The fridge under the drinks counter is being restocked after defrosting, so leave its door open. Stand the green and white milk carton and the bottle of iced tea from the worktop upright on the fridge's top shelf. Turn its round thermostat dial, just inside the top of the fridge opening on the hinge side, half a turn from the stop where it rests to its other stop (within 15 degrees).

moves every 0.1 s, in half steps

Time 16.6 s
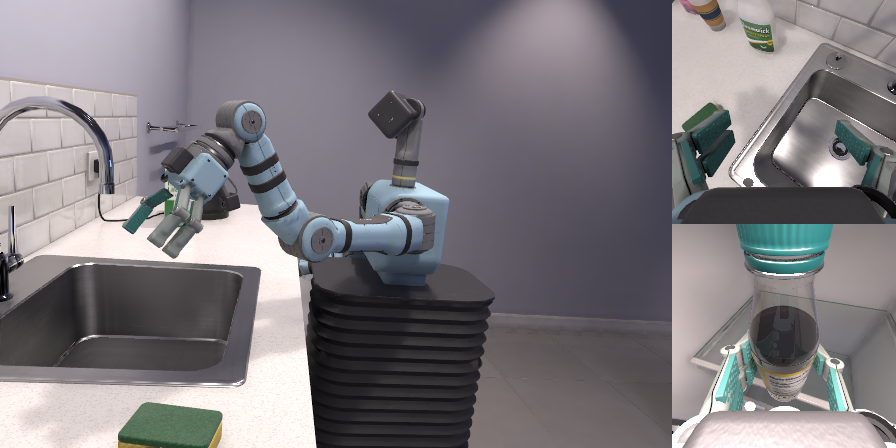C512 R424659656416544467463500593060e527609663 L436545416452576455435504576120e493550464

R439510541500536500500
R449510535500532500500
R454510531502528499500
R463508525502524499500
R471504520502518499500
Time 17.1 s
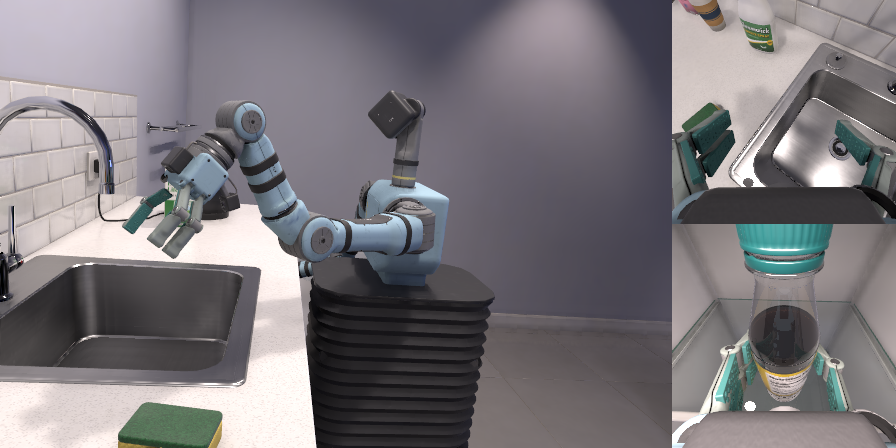C512 R412662664411544488486500599060e516612655 L436545416452576455435504576120e493550464

R485502512
R496500506500504500500
hold
hold
hold
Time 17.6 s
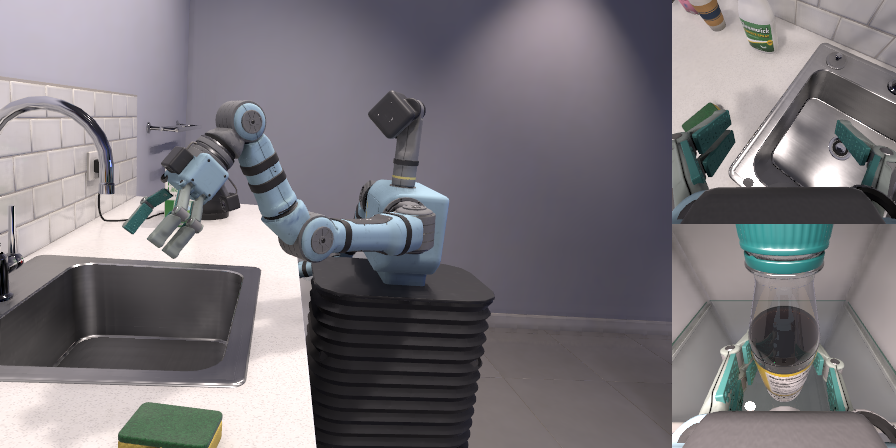C512 R411663665411544490489500599060e514612654 L436545416452576455435504576120e493550464

R500502500
R500506500
R502510499
R500510500
R501510502
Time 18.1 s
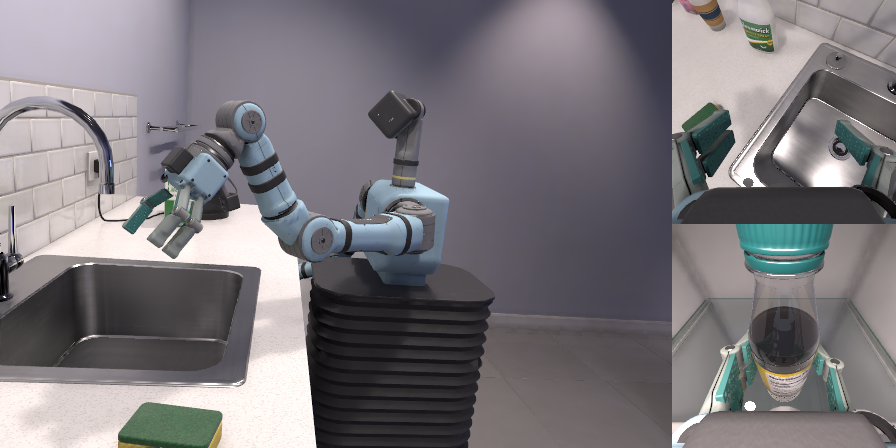C512 R410665665411544490489500599060e513612653 L436545416452576455435504576120e493550464

R501510502
R502510499
R502510499
R502496499
hold
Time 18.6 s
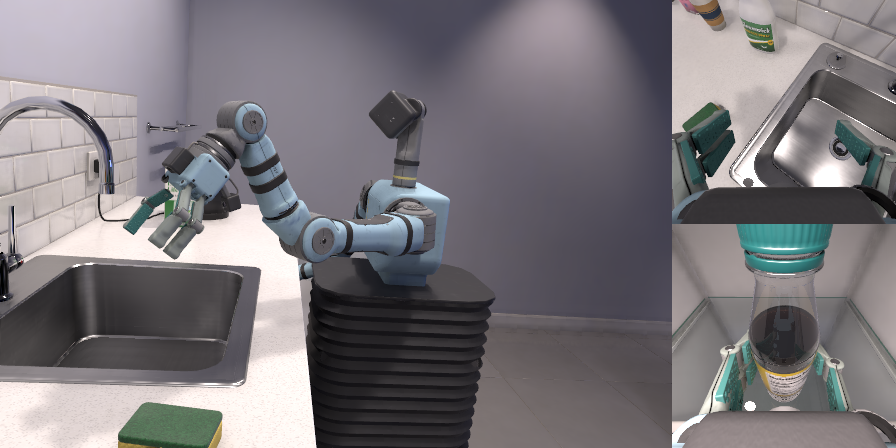C512 R411666665411544490489500599060e511612652 L437545416452576455435504576120e493550464

R498498501
hold
hold
hold
R500498500500500500540
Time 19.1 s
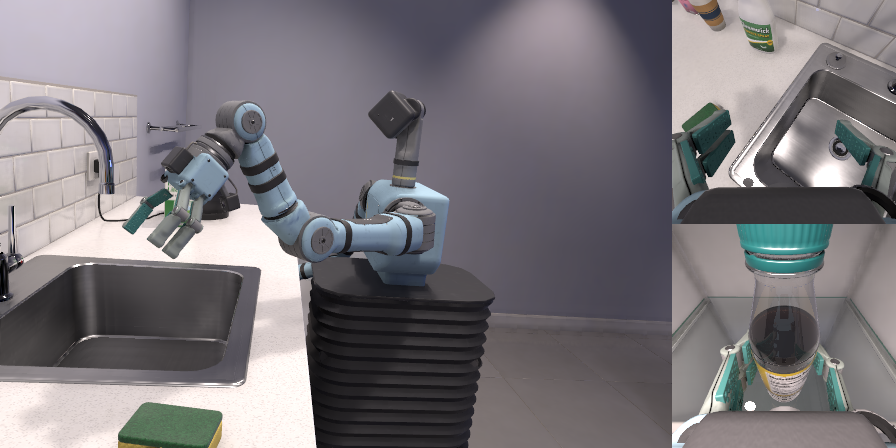C512 R410666665411544490489500599060e512612652 L436545416452576455435504576120e493550464

R500498500500500500540
R502500499500500500538
hold
hold
hold
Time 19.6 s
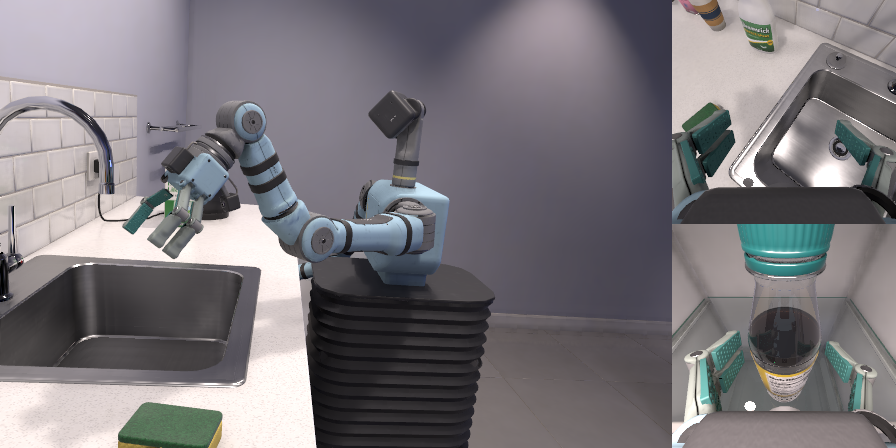C512 R411666665411544490489500599101e512612652 L437545416452576455435504576120e493550464

R511500502
R539498506
R570494509
R595492508
R601490502499494496500
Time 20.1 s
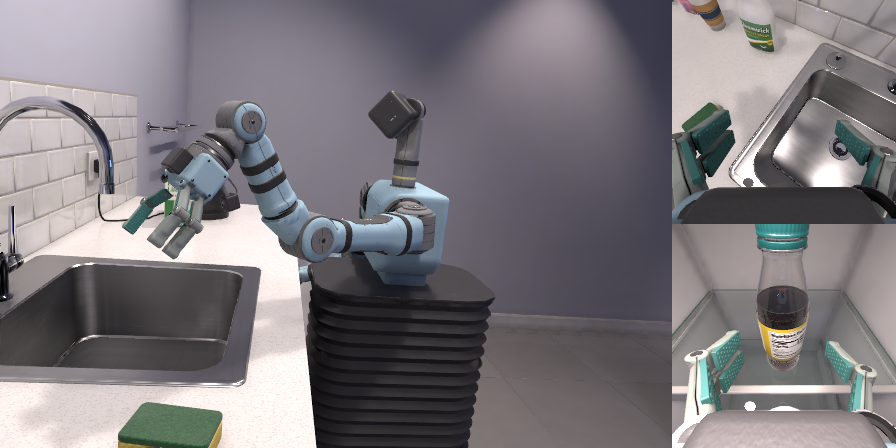C512 R426665667411545491490500599101e526612658 L437545416452576455435504576120e493550464

R598494488494486485500
R586496473493480475493
R573498457493478471500
R570498443495480470500
R573492429500488472500
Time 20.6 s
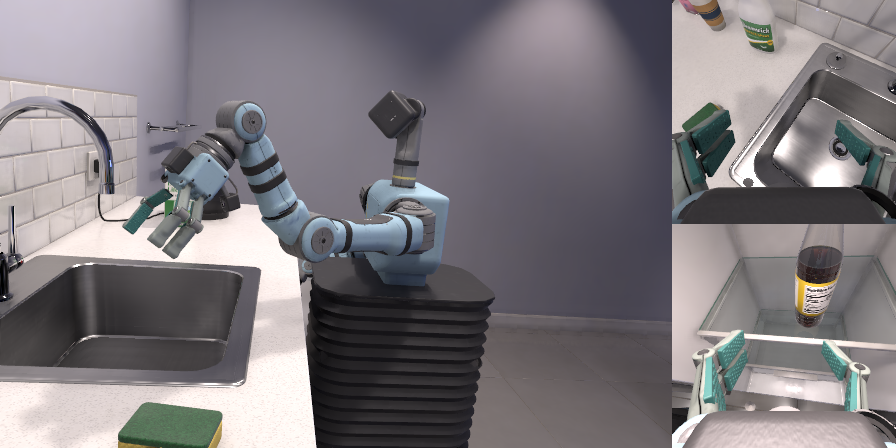C512 R447665658425562477476508597094e542602671 L437545416452576455435504576120e493550464

R580486424505496479500
R585478425506502489500
R586472435506506500500
R587466443505510509500
R588464451503512514500
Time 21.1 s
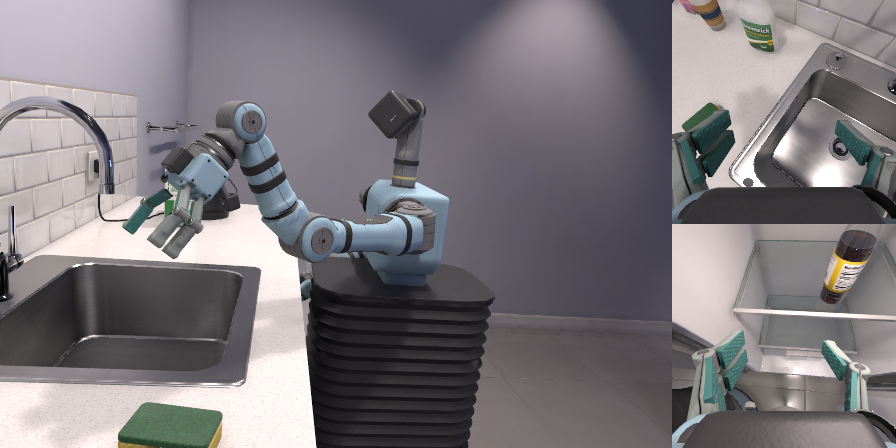C512 R468658641426566486483502598094e559596672 L436545416452576455435504576120e493550464

R582464462500510517500
R572468470500508517500
R560472477500508517500
R543480483501506513500
R524488491
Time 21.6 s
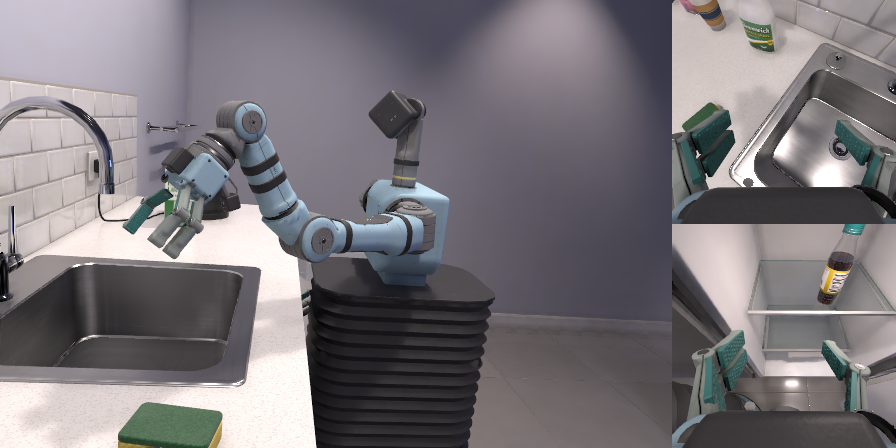C512 R484651634418557492489500599094e578591664 L437545416452576455435504576120e493550464

hold
hold
hold
hold
R502498499 L500498500
R502494499e504496494 L500492500e500494500
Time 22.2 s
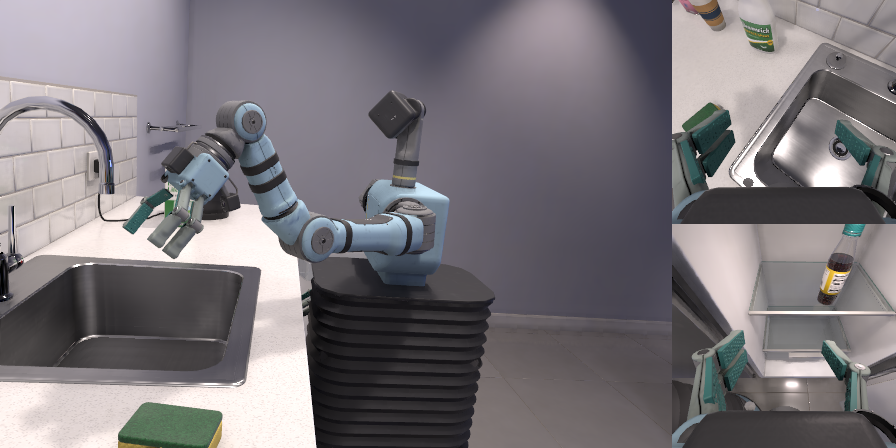C512 R484651634418556491489500599094e579591663 L437545416452576455435504576120e493550464

R500484500e502486495 L500484500e500484500
R500474500e501476497 L500474500e500474500
R500466500e502466499 L500466500e500466500
R500458500e501458497 L500456500e500458500
R500448500e501450502 L500448500e500450500
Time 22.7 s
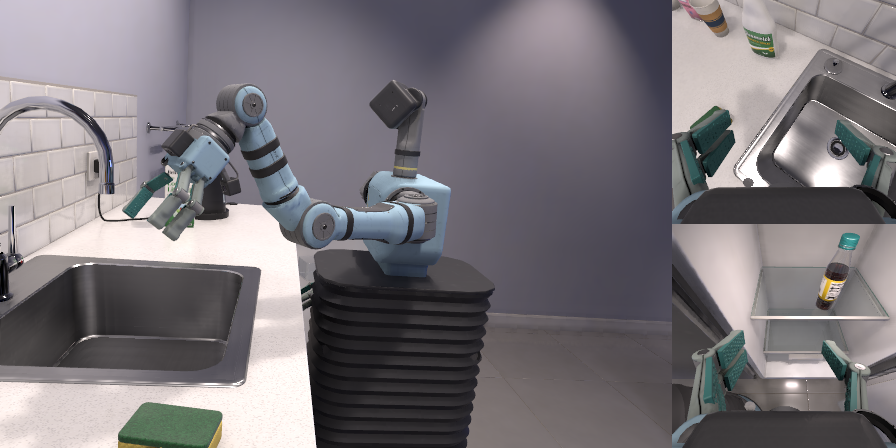C512 R484643634418556491489500599094e579584663 L436538416452576455435504576120e492542464

R501442502e498446507 L500442500e499444503
R501442502e498446507 L501442502e499444503
R500448500e501452502 L501448502e500450500
R500454500e503456497 L500454500e500454500
R498454501e501456497 L501454497e500454500
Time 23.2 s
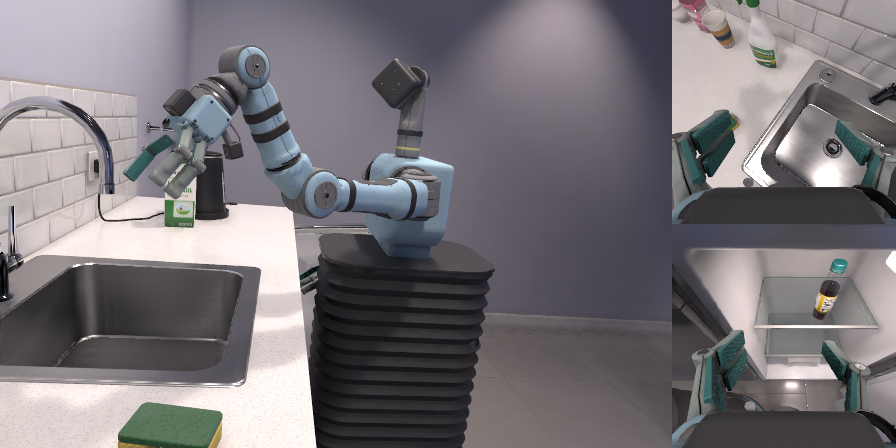C512 R484630634418557491489500599094e579570664 L436524416452576455435504576120e492528464

R500454500e501456497 L502454499e500454500
R500452500e501456497 L500454500e500454500
R500452500e502454499 L500454500e500454500
R500452500e502454499 L500452500e500452500
R500452500e501454497 L500452500e500452500
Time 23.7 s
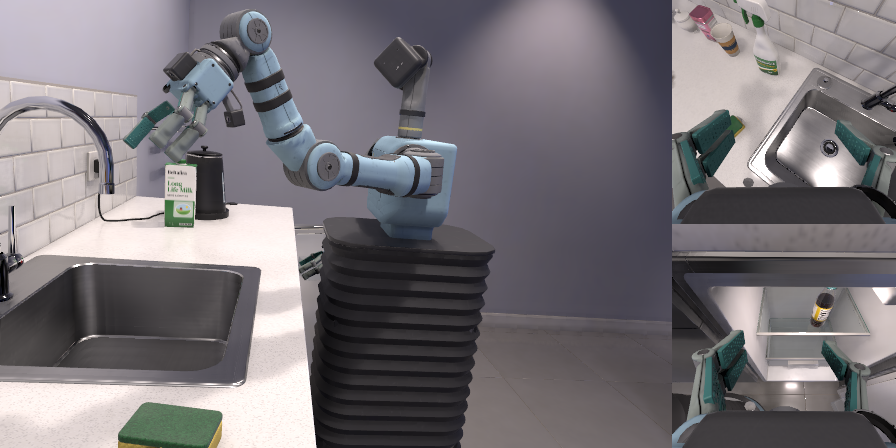C512 R484617634418557491489500599094e579558664 L437512416452576455435504576120e492516464

R501454502e501454497 L500454500e500454500
R500452500e501454497 L500452500e500452500
R500452500e501454497 L500450500e500452500
R500452500e501454497 L500452500e500452500
R501452502e502452499 L500452500e500452500
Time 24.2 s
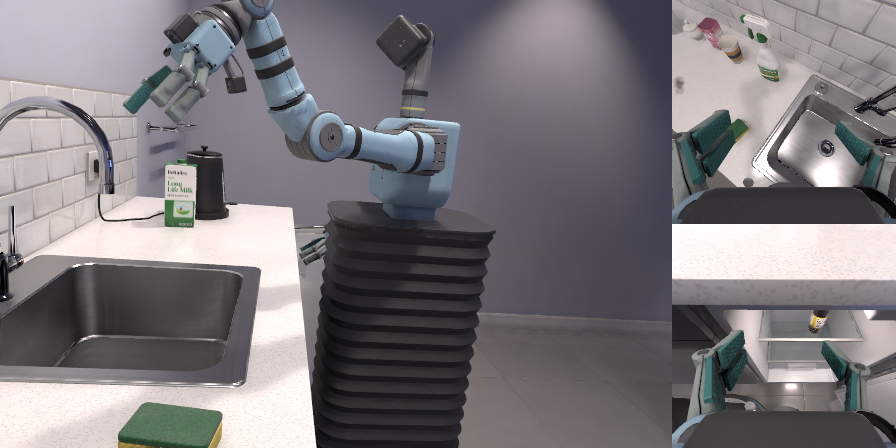C512 R484605634418556491489500599094e579545664 L436499416452576455435504576120e492504464

R501450502e502452499 L500452500e500452500
R500450500e500452500 L500450500e500452500
R500450500e502452499 L501448502e500450500
R500452500e501454497 L501450502e500452500
R500454500e502456495 L500454500e502456499
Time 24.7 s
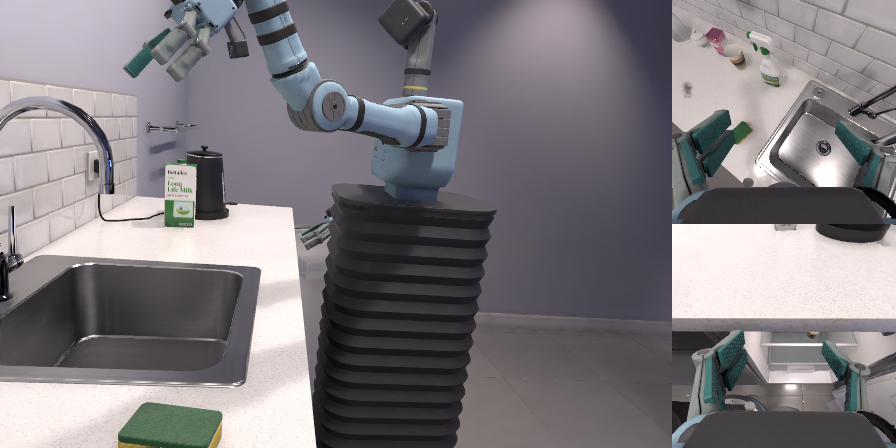C512 R484592634418557491489500599094e579533665 L437487416452576455435504576120e492491464

R500464500e506462487 L500464500e503464497
R500474500e505472490 L502474499e503474497
R501484502e503484497 L502486499
L499494498
R500496500500500500500
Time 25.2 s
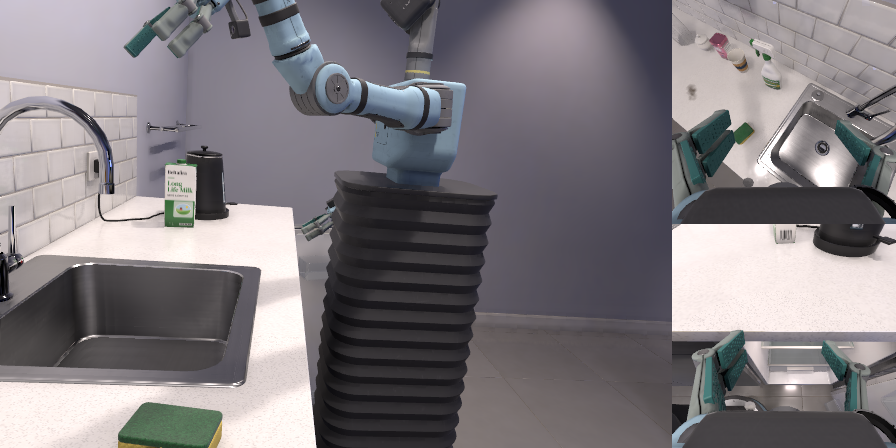C512 R484586634418556491489500599094e579526663 L437481416452576455435504576120e493485464

R500498500
L501498502
hold
R496494500
R476472494499498503500
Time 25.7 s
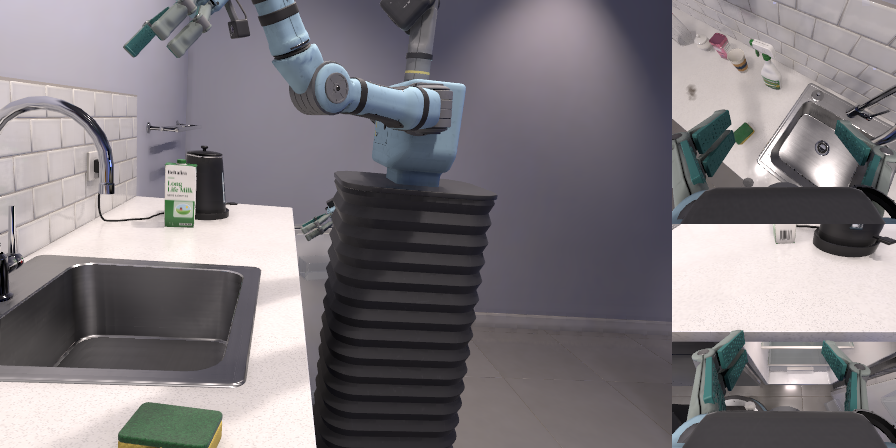C512 R484586634418556491489500599094e579526663 L437481416452576455435504576120e493485464

R454450492498496505500
R432438490498496507500
R418434489500496506500
R412436489500496506500
R408436490501496508500
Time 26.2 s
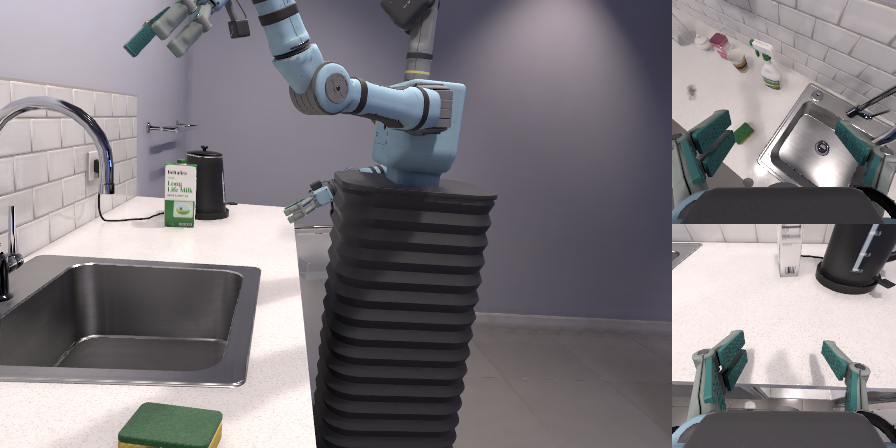C512 R467572632416553488486500599094e563528673 L437481416452576455435504576120e493485464

R409440492501496508500
R405442494499496509500
R402444497499496509500
R400450498498496507500
R400454498500494506500
